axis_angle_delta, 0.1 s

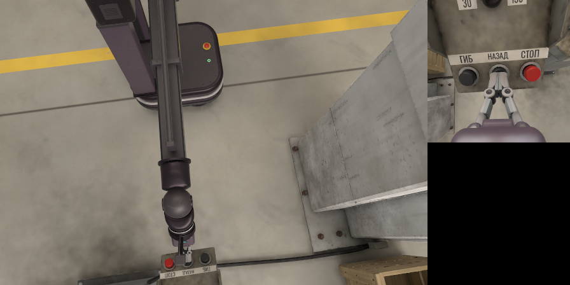R 11 -1096 1060, -2 -69 -72, -100 3 0, 0. Camera 93 -1050 2007, 4 27 -96, 99 -14 0

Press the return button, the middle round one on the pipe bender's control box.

position: 0.0 1.4 1.6; rotation: -1.00 0.05 -0.08 6.5; gripper: 4.3
